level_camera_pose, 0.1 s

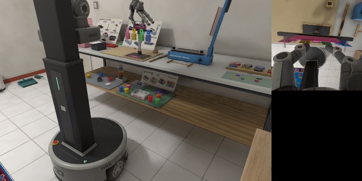R 13 156 1571, 9 99 11, 80 0 -60, 43, tips 0 -31 176, 30 127 155, 0 35 178, -30 126 155. Base. Camera 1211, -1 43 90, 100 2 0
R503539643509599511580500440043t500500500i500500500m500500500r500500500 B500500500

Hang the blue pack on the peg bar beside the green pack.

R503539643509599511580500440042
